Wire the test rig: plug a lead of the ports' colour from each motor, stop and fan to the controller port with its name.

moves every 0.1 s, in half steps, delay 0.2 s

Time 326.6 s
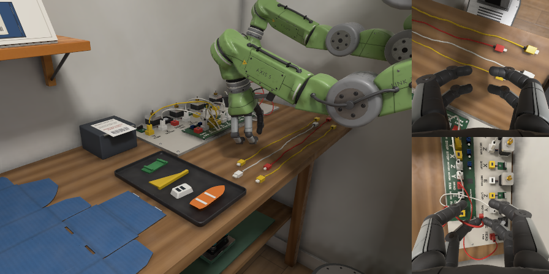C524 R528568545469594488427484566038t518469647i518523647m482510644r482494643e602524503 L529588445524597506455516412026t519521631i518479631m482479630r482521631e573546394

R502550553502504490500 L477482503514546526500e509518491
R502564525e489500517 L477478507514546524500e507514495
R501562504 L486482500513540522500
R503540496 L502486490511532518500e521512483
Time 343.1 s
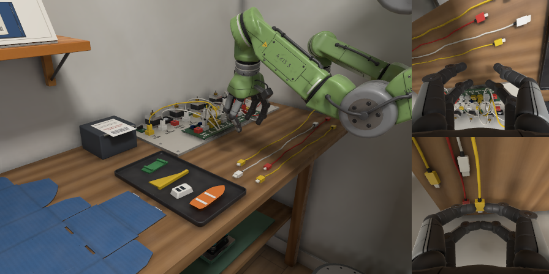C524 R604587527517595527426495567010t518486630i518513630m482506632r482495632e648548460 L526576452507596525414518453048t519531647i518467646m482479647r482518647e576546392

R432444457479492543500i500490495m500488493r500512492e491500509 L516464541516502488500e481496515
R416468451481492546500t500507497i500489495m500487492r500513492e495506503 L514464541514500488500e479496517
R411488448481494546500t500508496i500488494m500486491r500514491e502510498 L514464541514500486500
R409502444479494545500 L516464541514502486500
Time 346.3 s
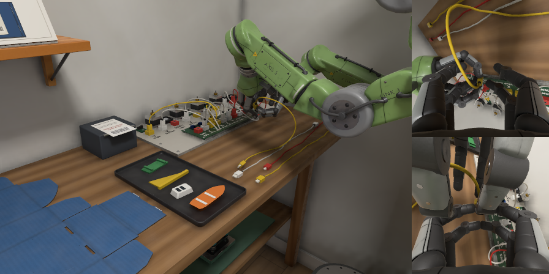C524 R537583489423561481445451568010t518486630i518513631m482506632r482495632e649560460 L539576479529583548422549462048t519531647i518467646m482479647r482518647e571551397

hold
Lm500516496r500482493
Lm500519493r500481492
Lm500519492r500481491
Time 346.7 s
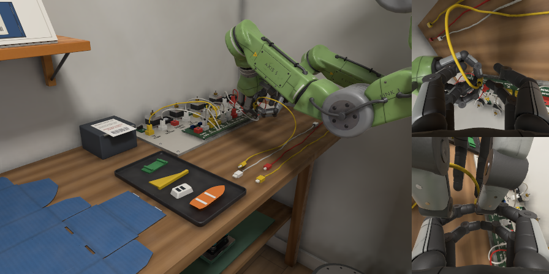C524 R537583489423561481445451568010t518486630i518513631m482506632r482495632e649560460 L539576479529583548422549462048t519531647i518467646m482482646r482514646e572551397

Lm500518490r500482489
Lm500518490
Lr500483490
hold
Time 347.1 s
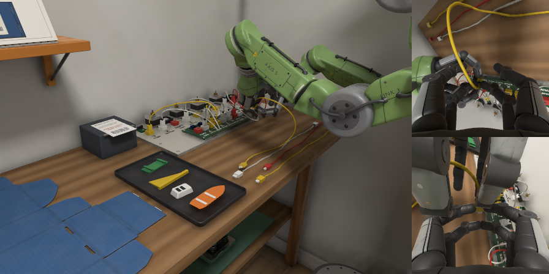C524 R537583489423561481445451568010t518487630i518513630m482506632r482495632e649560460 L539576479529583548422549462048t519531647i518467646m482490644r482506642e572551397

hold
hold
hold
hold
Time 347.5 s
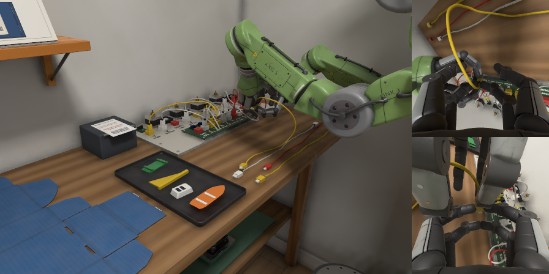C524 R537583489423561481445451568010t518487630i518513630m482506632r482495632e649560460 L539576479529583548422549462048t519531647i518467646m482490644r482507642e572551397

hold
Rt500502499i500497499m500496498r500504498
Rt500500501i500499500m500499500r500501500
Rt500499500i500501500m500501500r500499500
Rt500498500i500502500m500501500r500499500
Rt500498499m500502499r500498499
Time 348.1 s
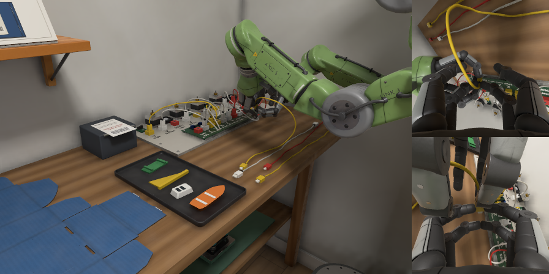C524 R537583489423561481445451568011t518486630i518513631m482506632r482494632e649560460 L539576479529583548422549462048t519531647i518467646m482490644r482507642e572551397

Rt500497499i500503499m500503499r500497499
Rt500493500i500508500m500512499r500488499
Rt500493501m500513499r500487499
Rt500497500i500504500
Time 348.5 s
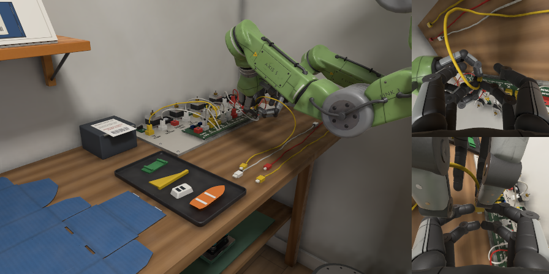C524 R537583489423561481445451568018t518483630i518516630m482509631r482491632e649560460 L539576479529583548422549462048t519531647i518467646m482490643r482506642e572551397

Rt500500501
Ri500499500
hold
hold
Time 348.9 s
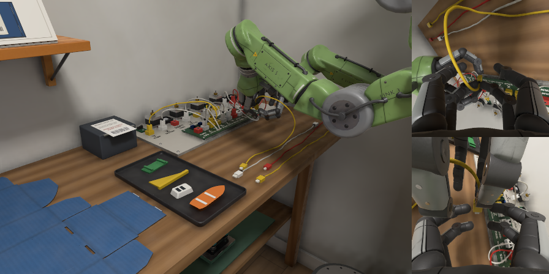C524 R537583489423561481445451568027t518478631i518522631m482521631r482479631e649560460 L539576479529583548422549462048t519531647i518467646m482490643r482506642e572551397

hold
R508494499
R520484503
R540476504502496498500
R561474501505486495500
R572484493508472487500 L498494502498496498500
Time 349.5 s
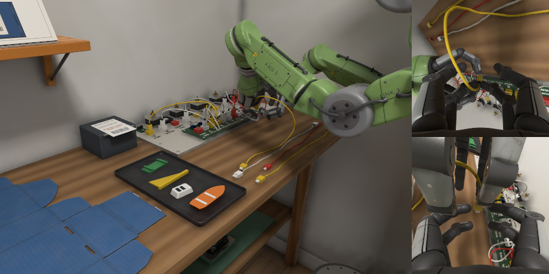C524 R540581490423561481445451568027t518478631i518521631m482521631r482479631e651559458 L539576479529583548422549462048t519531647i518467646m482490643r482506642e572551397

R571502485513460482500 L493486507495486495500
R568516478515452478500 L483474516491472491500
R566522478518450476500 L476462523486460488500
R566520482518448476500 L473458528484452485500
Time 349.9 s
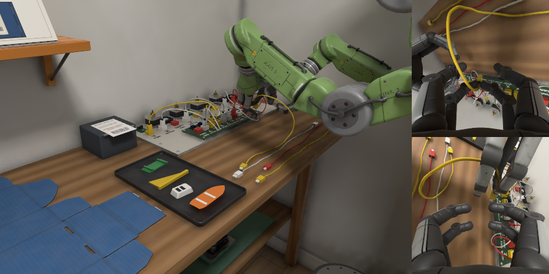C524 R555579487434570471428453551026t518478631i518521631m482521631r482479631e652556457 L538574480528583548426550455048t519531647i518467646m482490643r482506642e570549399

R562518491519448479500 L475460531484450485500
R561514501521450483500 L482466536484450483500
R557512511524450486500 L493472543484450483500
R554510518526448488500 L504482551484448485500
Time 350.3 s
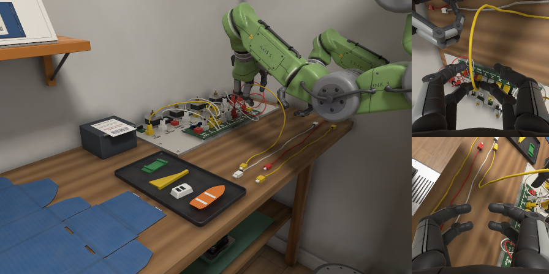C524 R568584484458583462409461515026t518478631i518521631m482521631r482479631e650552459 L532566487521586546452550428048t519531647i518467646m482490643r482506642e565542406

R548508528526448488500 L513492559484448485500
R543504535528450492500 L519498564484450483500
R537502538527450496500 L524502566484450483500
R528498539529450498500e493490505 L526504569484450483500
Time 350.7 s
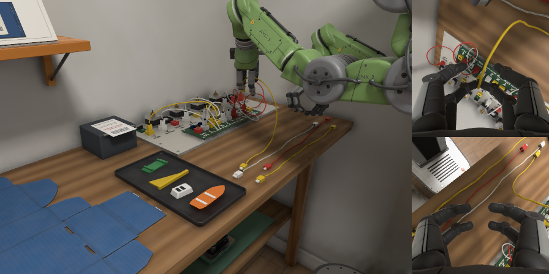C524 R578586488476591465407468480026t518478631i518521631m482521631r482479631e648550460 L532564496515589542483545412048t519531647i518467646m482490643r482506642e564537412

R520496541528452500500e493492505 L526506569484450485500e495478560
R510492542528452504500e493498507 L526506569484450485500
R501492545527452506500e491506509 L526508569484448483500
R493486545527450510500e491508509 L526504569484448483500
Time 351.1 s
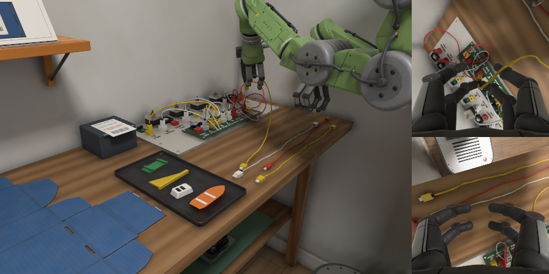C524 R585586498488597480424478439026t518478631i518521631m482521631r482479631e647548461 L538565513511593534525531408048t519531647i518467646m482490643r482506642e563530427

R489486545526452512500e491510509 L526506569484450483500
R490488541523456510500e491508509 L526508569486450484500
R493490531517466509500e493504505 L524516568486450486500
R495492519511478506500e497504504 L520538556488458488500
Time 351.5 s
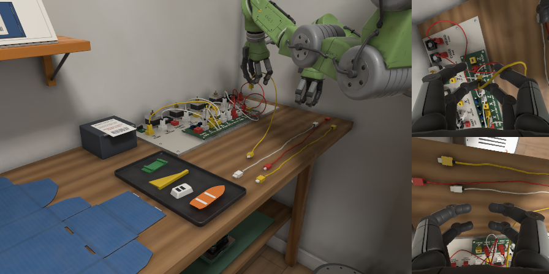C524 R584584509486599494451488414026t518478631i518521631m482521631r482479631e645550463 L543567527512596526560515421048t519531647i518467646m482490643r482506642e562522442

L513568532493474493500
L504574511499488496500
R501498496502500500500 L500550502
L498522498
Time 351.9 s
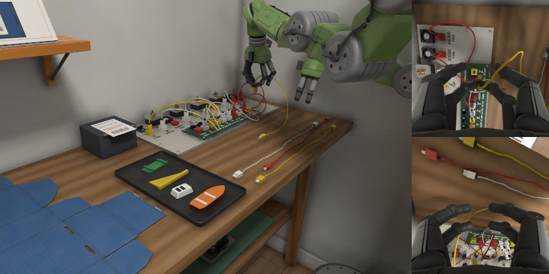C524 R583583513483599498464492407026t518478631i518521631m482521631r482479631e644550464 L547577537512597521579503438048t519531647i518467646m482490643r482506642e562521450

L501508496
L501502496500500500500
hold
hold
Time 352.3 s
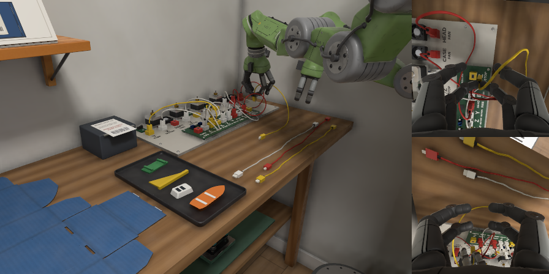C524 R583582513483599499464493407026t518478631i518521631m482521631r482479631e644550464 L547582538513597522579503439048t519531647i518467646m482490643r482506642e562522450

hold
hold
hold
hold
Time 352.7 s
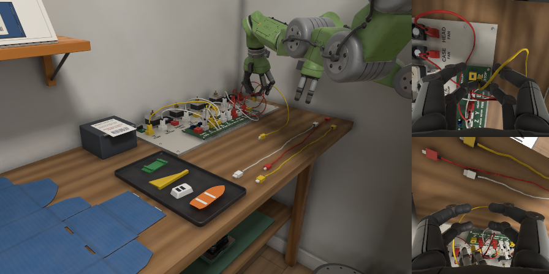C524 R583583513483599499464493407026t518478631i518521631m482521631r482479631e644550464 L547582538513597522579503439048t519531647i518467646m482490643r482506642e562522450

hold
hold
hold
hold
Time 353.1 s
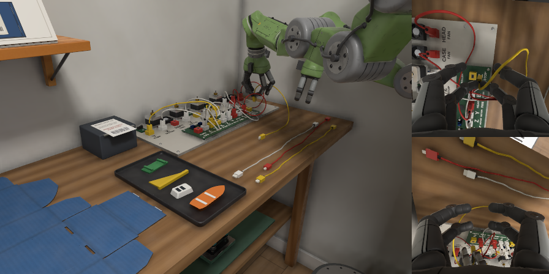C524 R583583513483599499464493407026t518478631i518521631m482521631r482479631e644550464 L547582538513597522579503439048t519531647i518467646m482490643r482506642e562522450

hold
hold
hold
hold
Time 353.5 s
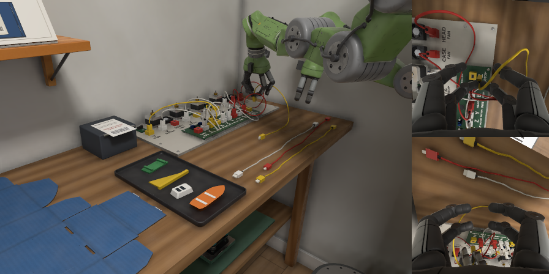C524 R583583513483599499464493407026t518478631i518521631m482521631r482479631e644550464 L547582538513597522579503439048t519531647i518467646m482490643r482506642e562522450

hold
hold
hold
hold
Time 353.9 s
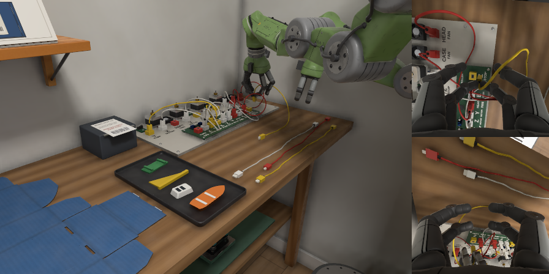C524 R583583513483599499464493407026t518478631i518521631m482521631r482479631e644550464 L547582538513597522579503439048t519531647i518467646m482490643r482506642e562522450

hold
hold
L493504503495504509500
L487512508489508517500
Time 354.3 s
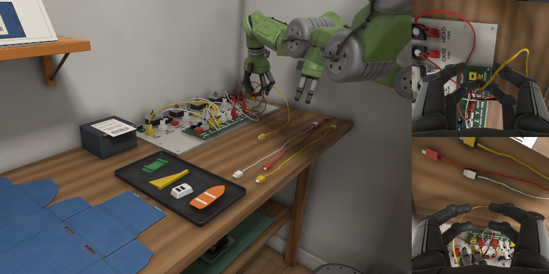C524 R583583513483599499464493407026t518478631i518521631m482521631r482479631e644550464 L547582538513597522579503439048t519531647i518467646m482490643r482506642e562522450

L484516514489510521500
L484516512489508519500
L491510505494504513500
L498504500499502506500
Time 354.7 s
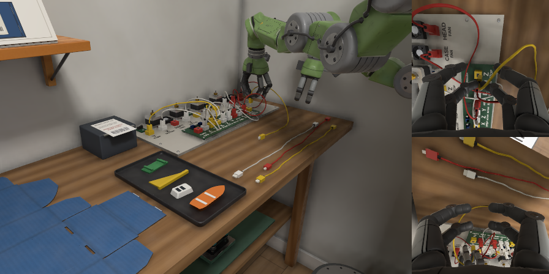C524 R583583513483599499464493407026t518478631i518521631m482521631r482479631e644550464 L544585540503599514575507434048t519531647i518467646m482490643r482506642e562520455

hold
L499500496500500500500
hold
hold
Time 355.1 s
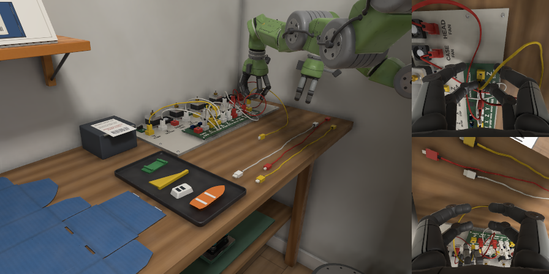C524 R583582513483599499464493407026t518478631i518521631m482521631r482479631e644550464 L543586540499599512574509433048t519531647i518467646m482490643r482506642e563518458

hold
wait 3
L501498496
L501498494
hold
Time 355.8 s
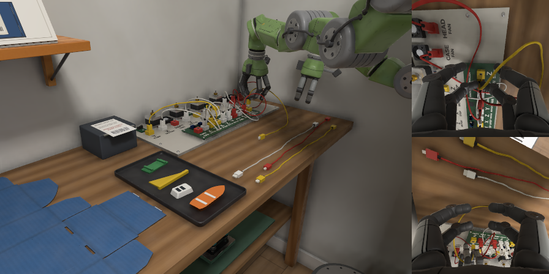C524 R583582513483599499464493407026t518478631i518521631m482521631r482479631e644550464 L543586540499599512574509433048t519531647i518467646m482490643r482506642e563518458

hold
hold
L502498500
L504500501500498500500
L502502498
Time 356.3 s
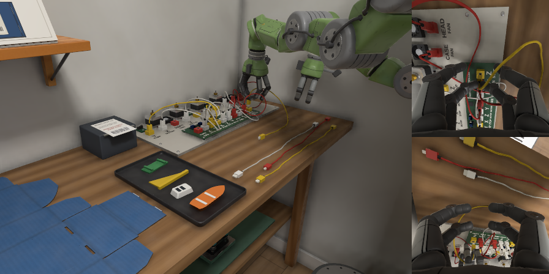C524 R583582513483599499464493407026t518478631i518521631m482521631r482479631e644550464 L543586540499599512574509433048t519531647i518467646m482490643r482506642e563519458

L499504496
L497504495
L497504495
L499506496
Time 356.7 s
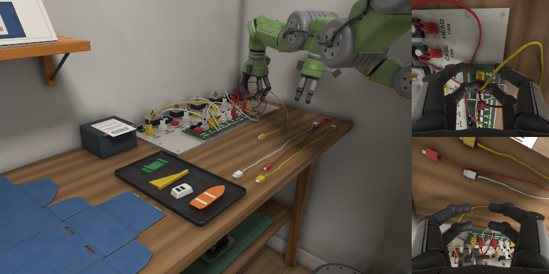C524 R583583513483599499464493407026t518478631i518521631m482521631r482479631e644550464 L543587540499599512574509434048t519531647i518467646m482490643r482506642e563519458

L499506496
hold
L501502496
hold
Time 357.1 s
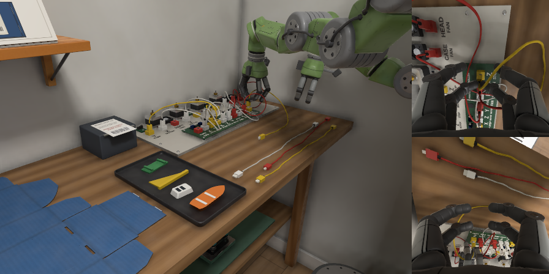C524 R583582513483599499464493407026t518478631i518521631m482521631r482479631e644550464 L543588540499599512574509434048t519531647i518467646m482490643r482506642e563519458

hold
L500500498
L500496498
L500488498
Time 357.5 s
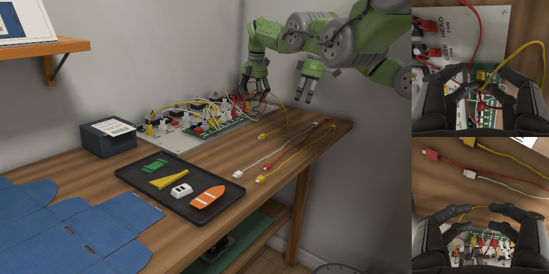C524 R583583513483599499464493407026t518478631i518521631m482521631r482479631e644550464 L543588540499599512574509434048t519531647i518467646m482490643r482506642e563519458

L500480498
L500478498
L501480496
L501486496
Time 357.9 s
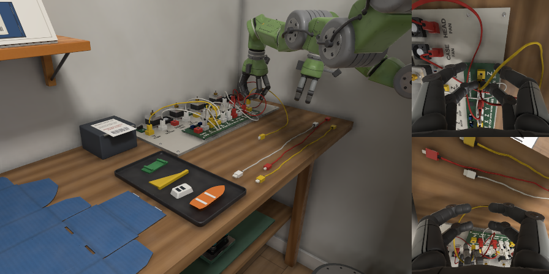C524 R583583513483599499464493407026t518478631i518521631m482521631r482479631e644550464 L543585540499599512574509434048t519531647i518467646m482490643r482506642e563518458

hold
hold
hold
L507496491
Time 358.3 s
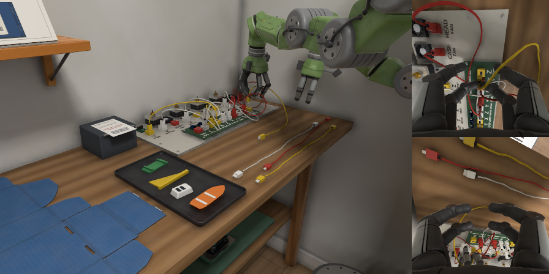C524 R583583513483599499464493407026t518478631i518521631m482521631r482479631e644550464 L543584540499599512574509434048t519531647i518467646m482490643r482506642e563517458

L515494484502498500500
L519494481
L519494483502498500500
L512494490
Le503526496
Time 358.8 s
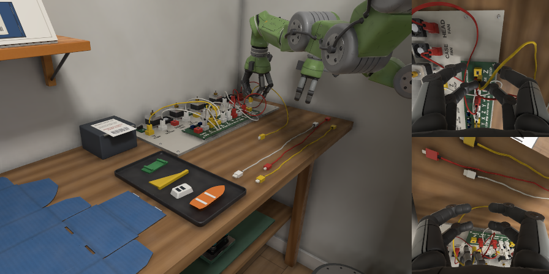C524 R583583513483599499464493407026t518478631i518521631m482521631r482479631e644550464 L545583538499599513575509434048t519531647i518467646m482490643r482506642e564519455

Le498526500
hold
L501498496
hold
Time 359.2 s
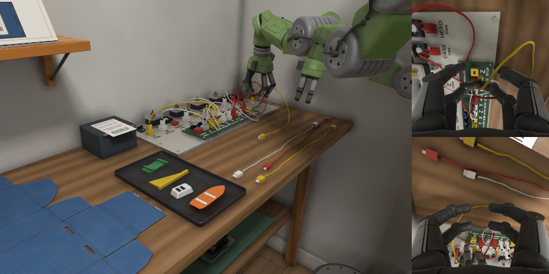C524 R583583513483599499464493407026t518478631i518521631m482521631r482479631e644550464 L546583537499599513575510435048t519531647i518467646m482490643r482506642e565522454

L499500496
L493504503
L487510508502502500500
L484512512
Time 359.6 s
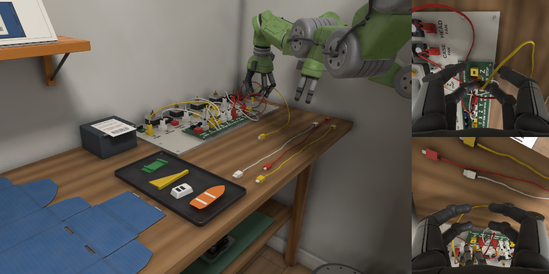C524 R583582513483599499464493407026t518478631i518521631m482521631r482479631e644550464 L546583537499599513575510435048t519531647i518467646m482490643r482506642e565523453

L484512510
L489506506502500500500
hold
L501502496
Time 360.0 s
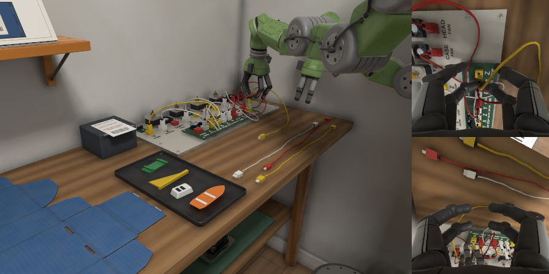C524 R583583513483599499464493407026t518478631i518521631m482521631r482479631e644550464 L543586540499599514575510434048t519531647i518467646m482490643r482506642e563522456

hold
hold
hold
L502500500500498498500
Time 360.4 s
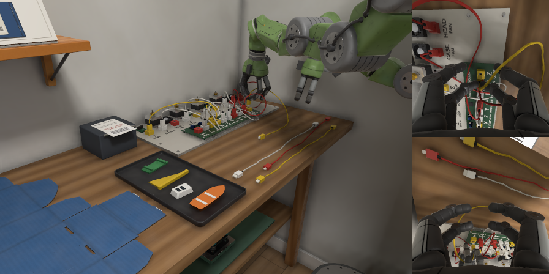C524 R583582513483599499464493407026t518478631i518521631m482521631r482479631e644550464 L543586540499599514575510434048t519531647i518467646m482490643r482506642e563522456

L504502503
L502502500
L500502498500498500500
L499504496
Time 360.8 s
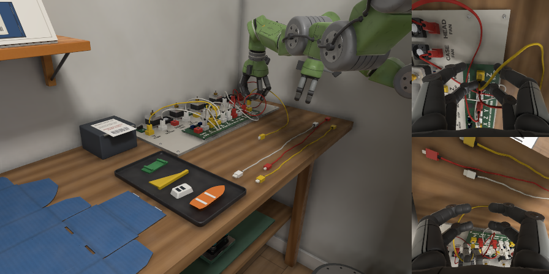C524 R583583513483599499464493407026t518478631i518521631m482521631r482479631e644550464 L543587541500599514575510435048t519531647i518467646m482490643r482506642e563522457

L499504494500500500500
L499504494
L499504496
hold
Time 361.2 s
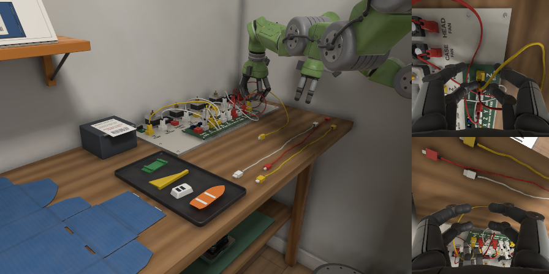C524 R583582513483599499464493407026t518478631i518521631m482521631r482479631e644550464 L543588540499599514576510435048t519531647i518467646m482490643r482506642e563522457

L501504496
hold
hold
L503514496498498500500
L503524496496496501500
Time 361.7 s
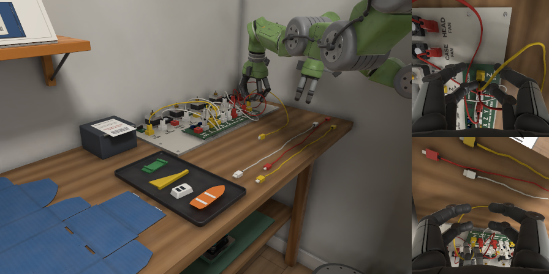C524 R583582513483599499464493407026t518478631i518521631m482521631r482479631e644550464 L543588540499599514576510435048t519531647i518467646m482490643r482506642e563522457

L505530495
L507532493
L509532493
L509536493
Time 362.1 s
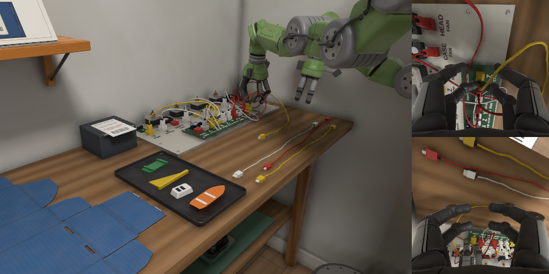C524 R583582513483599499464493407026t518478631i518521631m482521631r482479631e644550464 L543590540497599513577510437048t519531647i518467646m482489642r482506641e563522458

hold
L507534493
hold
hold
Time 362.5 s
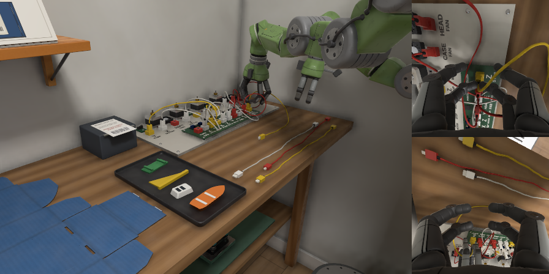C524 R583582512483599499464493407026t518478631i518521631m482521631r482479631e644550464 L543590540496599513577511437048t519531647i518467646m482488641r482505640e564522458

L503520494
L501508496
L501502496
L503500496
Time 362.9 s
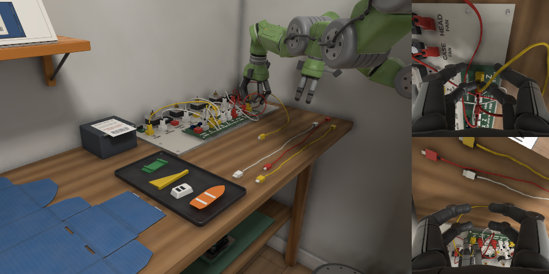C524 R583582512483599499464493407026t518478631i518521631m482521631r482479631e644550464 L543590540497599513577511436048t519531647i518467646m482489642r482505640e564522458

L503500496
hold
hold
hold
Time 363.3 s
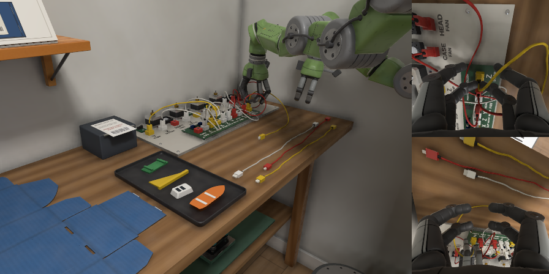C524 R583582513483599499464493407026t518478631i518521631m482521631r482479631e644550464 L543590540498599512577509436048t519531647i518467646m482489642r482505641e563521458

L503500496t500500495i500498488m500485491r500518492
L503498494t500508494i500492495m500461494r500546495
L503488494t500515501i500486503m500450500r500558500
L503476494t500514504i500487507m500471507r500531508
L504456488498500502500m500494507r500506507
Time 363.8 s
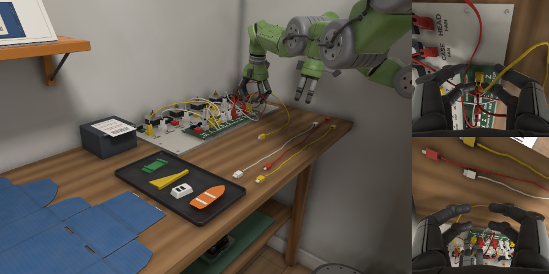C524 R583583513483599499464493407026t518478631i518521631m482521631r482479631e644550464 L543590540498599512577509436057t519536642i518463640m482467638r482532638e564522457

L503438482m500506505r500492505e505484493
L502422476495500503500m500506503r500493503e505480493
L501414470493500505500m500504501e505480497
L501408470491500507500e506474499
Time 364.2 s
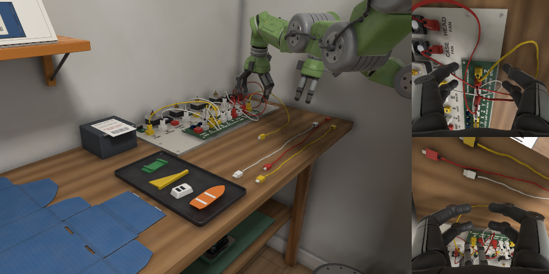C524 R583582513483599499464493407026t518478631i518521631m482521631r482479631e644550464 L544580538497599511577509436078t519547646i518453646m482450646r482549645e564519455

L502414472491500507500
L504422476493500505500
L503436480495500503500
L502462488
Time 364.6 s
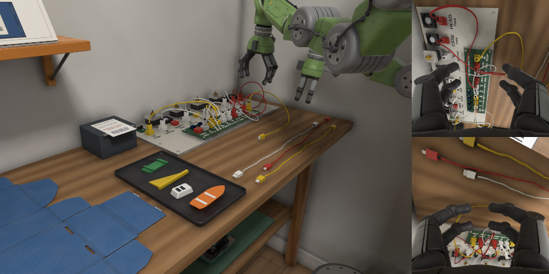C524 R583582513483599499464493407026t518478631i518521631m482521631r482479631e645550463 L544562532493600506576510436078t519547646i518453646m482453646r482547647e566513454

L501486494
L500498498498500500500
hold
hold
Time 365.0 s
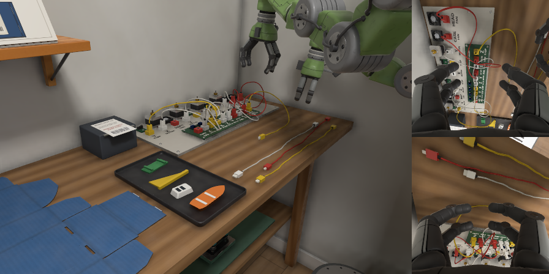C524 R583582513483599499464493407026t518478631i518521631m482521631r482479631e645550463 L544556530492600505576510436078t519547646i518453646m482453646r482547647e566510454

L491498476502500502500t500499500i500504500m500503500r500497500e498520484
L479496454503500505500t500493495i500509492m500509492r500491492e496532461
L463496428505500507500t500490490i500513487m500512487r500488487e496542437
L453492410507500507500t500489488i500512486m500512486r500488486e494542422
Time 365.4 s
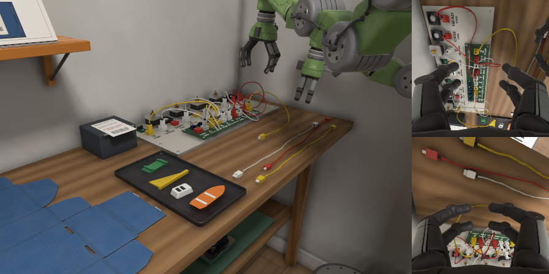C524 R583583513483599499464493407026t518478631i518521631m482521631r482479631e644550464 L543556528491599505576510436075t519546646i518455646m482455646r482545646e566513450

Re498500502 L448494401507500509500t500489489i500511491m500511491r500489491e494548418
L446494401507500509500t500492493i500510496m500511496r500489496
L448496401507500509500t500495497i500506499m500510499r500491499
L450498401505500509500t500497499i500505500m500505500
